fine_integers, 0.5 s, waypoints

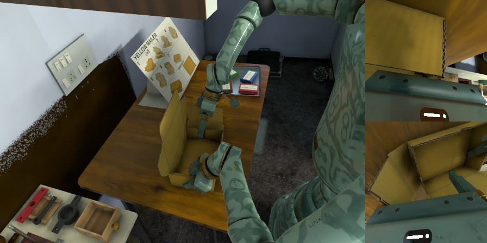R 511 -61 83, 22 34 -91, -12 94 32, 110. L 507 150 26, 62 6 -78, -9 100 0, 9. Base. Camera 295 527 730, 32 -64 -70, -93 -33 -13
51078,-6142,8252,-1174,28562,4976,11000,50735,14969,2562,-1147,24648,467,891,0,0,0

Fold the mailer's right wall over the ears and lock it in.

51242,-4514,10116,-1081,28625,9788,5624,50853,15145,1508,-1379,24339,620,0,-2,6,4
